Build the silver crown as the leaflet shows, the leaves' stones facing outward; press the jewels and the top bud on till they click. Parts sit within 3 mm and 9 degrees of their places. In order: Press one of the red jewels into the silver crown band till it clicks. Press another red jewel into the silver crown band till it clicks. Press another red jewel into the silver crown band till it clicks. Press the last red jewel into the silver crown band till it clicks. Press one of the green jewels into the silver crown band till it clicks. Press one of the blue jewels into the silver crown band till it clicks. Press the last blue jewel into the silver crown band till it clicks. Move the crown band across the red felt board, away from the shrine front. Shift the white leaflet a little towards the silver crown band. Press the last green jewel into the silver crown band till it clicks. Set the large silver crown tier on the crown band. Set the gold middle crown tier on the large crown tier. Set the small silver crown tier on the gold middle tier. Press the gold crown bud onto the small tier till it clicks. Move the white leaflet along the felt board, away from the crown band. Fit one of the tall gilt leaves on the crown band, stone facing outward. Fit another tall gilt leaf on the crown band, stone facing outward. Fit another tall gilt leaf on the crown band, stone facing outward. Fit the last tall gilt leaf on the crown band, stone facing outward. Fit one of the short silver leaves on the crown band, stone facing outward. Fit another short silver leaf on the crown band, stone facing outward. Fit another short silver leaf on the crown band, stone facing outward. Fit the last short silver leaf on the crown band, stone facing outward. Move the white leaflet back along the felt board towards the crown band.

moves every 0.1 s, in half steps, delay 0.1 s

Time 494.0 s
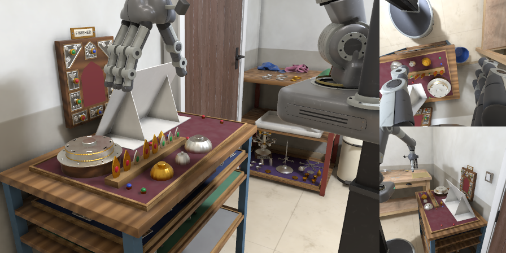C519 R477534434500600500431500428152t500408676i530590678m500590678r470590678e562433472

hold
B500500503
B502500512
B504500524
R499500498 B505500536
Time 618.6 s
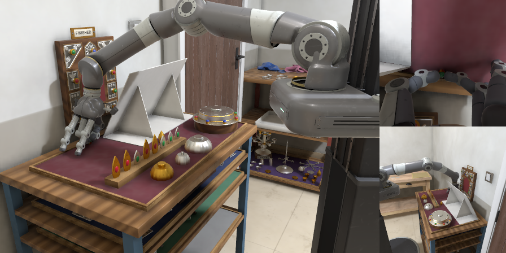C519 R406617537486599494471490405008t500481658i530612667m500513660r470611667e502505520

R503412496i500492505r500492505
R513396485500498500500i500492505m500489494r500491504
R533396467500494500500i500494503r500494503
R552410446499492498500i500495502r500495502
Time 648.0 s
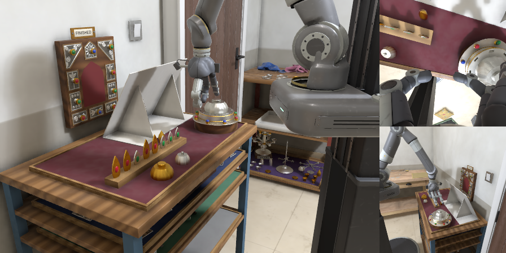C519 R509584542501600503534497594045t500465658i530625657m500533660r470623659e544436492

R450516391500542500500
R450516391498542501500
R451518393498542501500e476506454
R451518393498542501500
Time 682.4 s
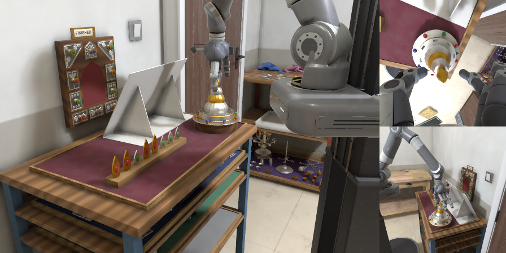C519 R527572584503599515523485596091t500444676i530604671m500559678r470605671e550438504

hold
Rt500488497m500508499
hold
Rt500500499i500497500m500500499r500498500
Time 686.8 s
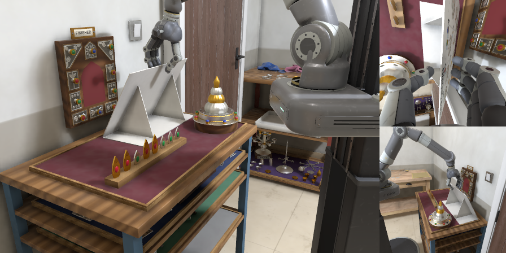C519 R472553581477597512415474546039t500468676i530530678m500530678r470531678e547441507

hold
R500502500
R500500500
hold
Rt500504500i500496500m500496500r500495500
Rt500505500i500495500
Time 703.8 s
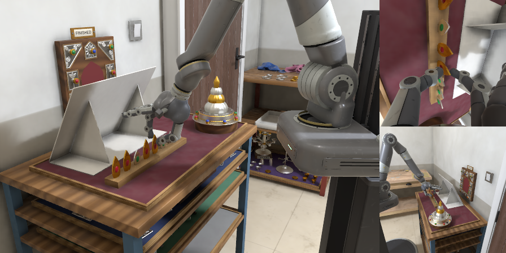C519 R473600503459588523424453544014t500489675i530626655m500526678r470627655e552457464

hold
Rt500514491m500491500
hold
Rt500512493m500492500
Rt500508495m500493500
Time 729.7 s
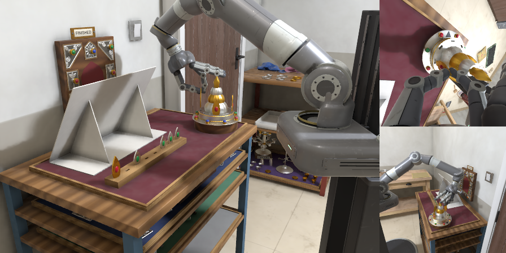C519 R507580585549587496587451492000t500504669i530626655m500522680r470627655e519492505

hold
R500500500500502500500
R499498498
hold
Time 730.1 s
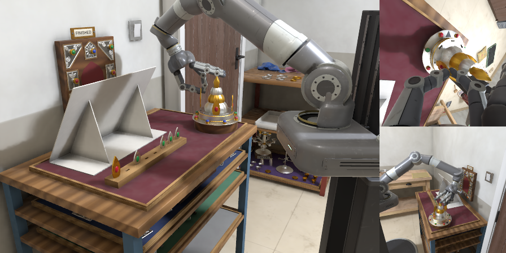C519 R507580585548587495587451492000t500504669i530626655m500522680r470627655e519492505

hold
R502500499
hold
R500504500
R501512502
R501516502
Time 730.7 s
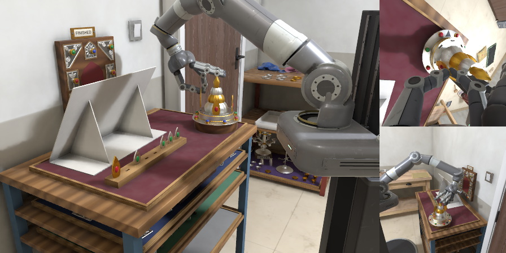C519 R507580585548587495587451492000t500504669i530626655m500522680r470627655e519492505

R500512500
R500510500
R502512499
R502512499
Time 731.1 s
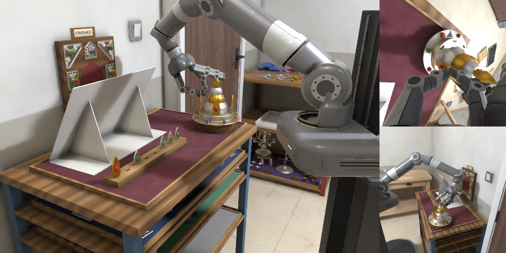C519 R507583585548587495587451492000t500504669i530626655m500522680r470627655e518493506

R500512500
R500512500
R500510500
R500506500501500502500
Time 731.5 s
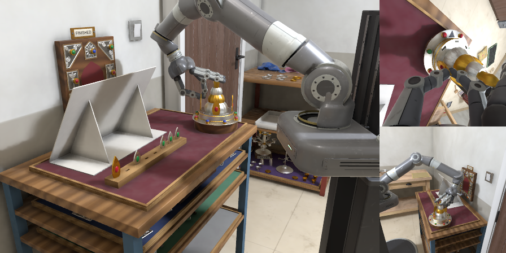C519 R507586585548587495587451492000t500504669i530626655m500522680r470627655e518494506

hold
hold
hold
Rt500490505m500503500
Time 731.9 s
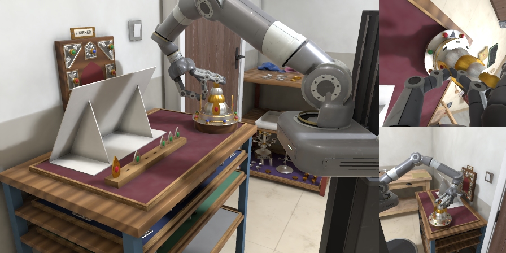C519 R507587585548588496587452492000t500504669i530626655m500522680r470627655e518494506

Rt500482509m500504500
R500502500t500475511m500505500
hold
Rt500497501m500501499
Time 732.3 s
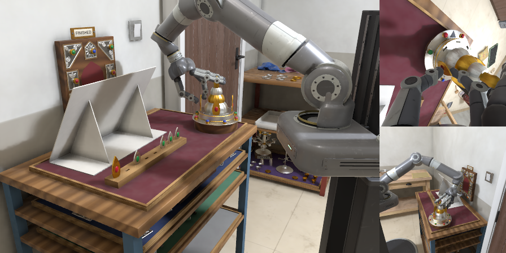C519 R507587585548588496587452492017t500486677i530626655m500527680r470627655e518494506

Rt500505497
Rt500507496
Rt500505497m500500499
hold
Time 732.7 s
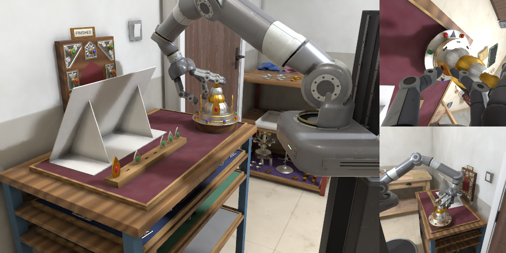C519 R507587585548588496587452492017t500487676i530626655m500527679r470627655e518494506

hold
hold
R500472500
R498442496500498500500
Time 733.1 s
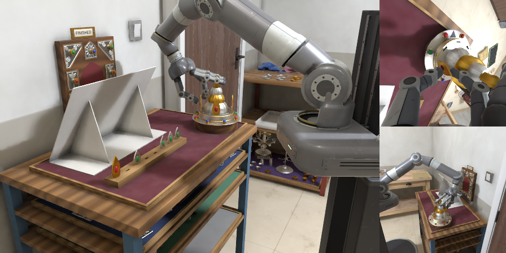C519 R507587585548588495587452492014t500489675i530626655m500527678r470627655e518494506

R493420481500490500500
R483416459499476498500
R465444426499456498500
R454482398500440500500e531430403
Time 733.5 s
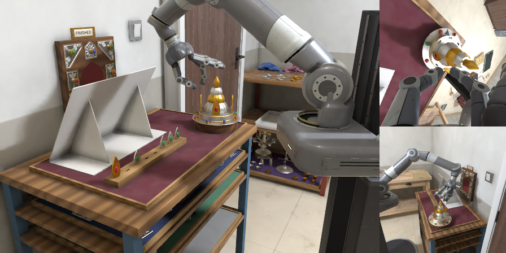C519 R505570579548588502588452504014t500489675i530626655m500527678r470627655e521485499

R448506387500434500500e540434403
R448514387500432500500e543446413
R449516389499432498500e546452425
R451516388500432500500
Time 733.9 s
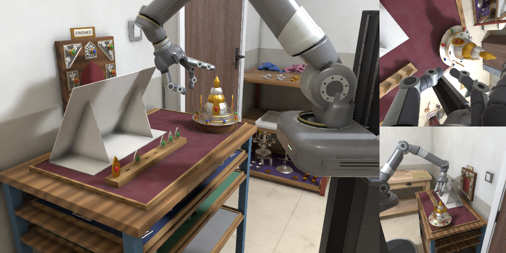C519 R494571558542588523577452542014t500489675i530626655m500527678r470627655e530471478

R451516388500432500500
R452516390500434500500
R450516391498434501500
R453516392498434501500
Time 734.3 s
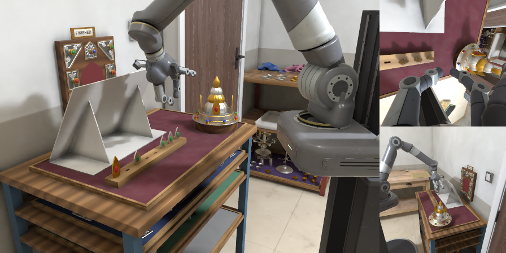C519 R482575530522588543540452578014t500489675i530626655m500527678r470627655e541463465

R453514392498434501500
R451516393498432501500
R452516394500432500500
R454516394500432500500
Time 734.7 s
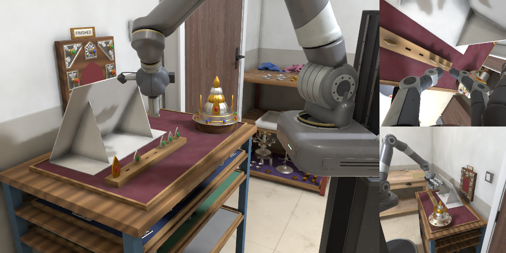C519 R471578509500588548500452588014t500489675i530626655m500527678r470627655e549459459

R454516394498432501500
R452516394498434501500
R451516397498434501500
R452518399497434499500
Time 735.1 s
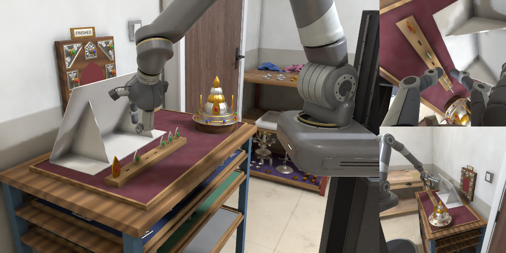C519 R460582485477588542456452576014t500489675i530626655m500527678r470627655e552458456

R457524410497440499500
R463530427496450502500
R477538456496470502500
R490540483498488501500
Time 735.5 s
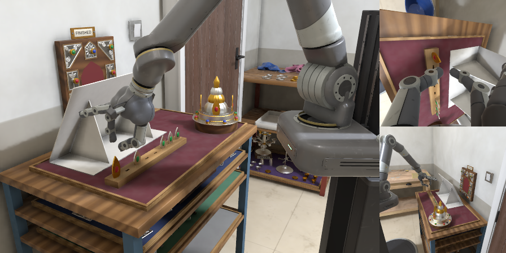C519 R450587464461588526426453548014t500489675i530626655m500527678r470627655e550459454

R496526497498496501500
hold
hold
hold
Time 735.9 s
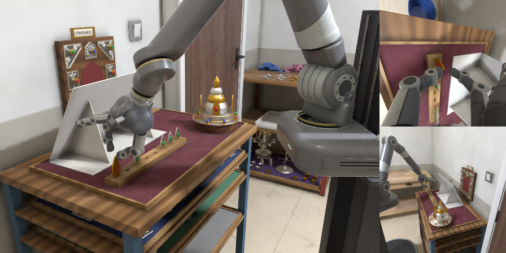C519 R449593461459588523423453544014t500489675i530626655m500527678r470627655e546461452

hold
hold
R499500503
R499500503
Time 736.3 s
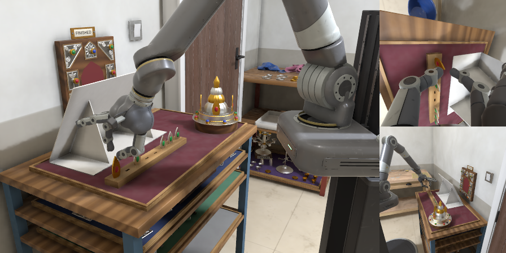C519 R449593461459588523423453544014t500489675i530626655m500527678r470627655e546461453

hold
R501500502
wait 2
R500510500
R500520500
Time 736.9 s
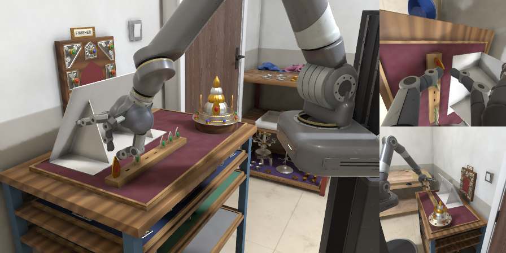C519 R449593462459588523424453544014t500489675i530626655m500527678r470627655e546461453

R500524500
R500522500
R500518500
R500514500
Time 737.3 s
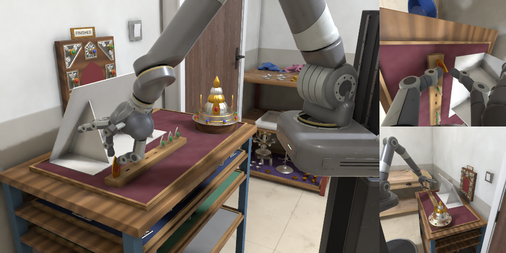C519 R449597462459588523424453544014t500489675i530626655m500527678r470627655e543463451

R501510502
R501506502
R500504500
hold
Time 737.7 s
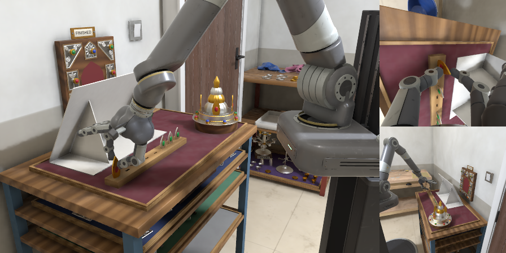C519 R449600462459588523424453544014t500489675i530626655m500527678r470627655e542464449

hold
hold
Rt500514492m500490500
hold
Rt500512493
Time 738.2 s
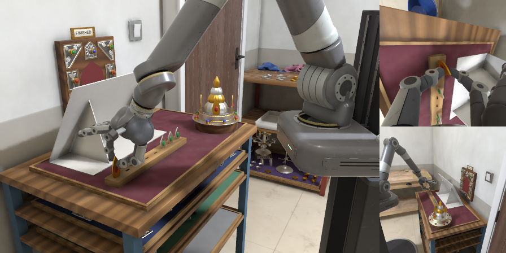C519 R449600462459588523424453544004t500495672i530626655m500523679r470627655e541464449

Rt500508495m500494499
Rt500509495m500490497
Rt500509495m500486496
Rt500509496m500485495
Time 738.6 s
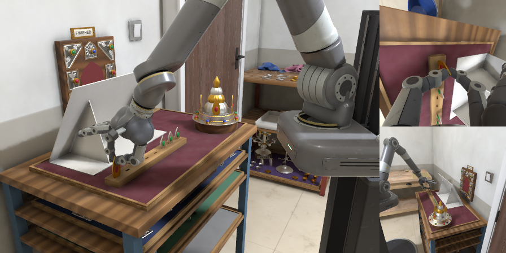C519 R449600462459588523424453544000t500502668i530626655m500521679r470627655e541464449

Rm500484494
Rt500507497
hold
hold
R500476500
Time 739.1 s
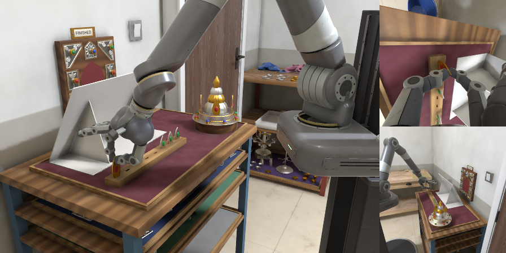C519 R449600462459588523424453544000t500503668i530626655m500522680r470627655e541464449

R502450499
R508420503500510500500
R518404509502522499500
R535408523502544499500
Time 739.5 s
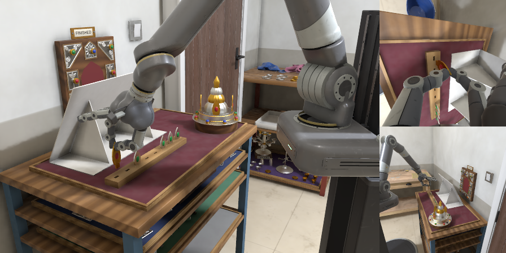C519 R450587462460588525426453548000t500503668i530626655m500522680r470627655e548460453

R553424541500564500500
R561448562500574500500
R565470580501578497500
R564484587501578497500
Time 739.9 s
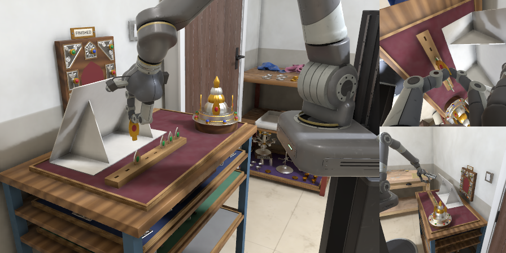C519 R462572474476588540457453577000t500503668i530626655m500522680r470627655e559455455

R565488591502578499500
R566488592504576498500
R565488595503576496500
R565488595501578497500
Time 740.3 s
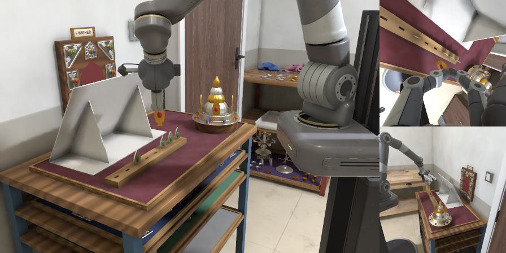C519 R477569494503588547507453588000t500503668i530626655m500522680r470627655e559455457

R565488595501578497500
R566488597502576499500
R566490597502576499500
R565488595501576497500e467514533
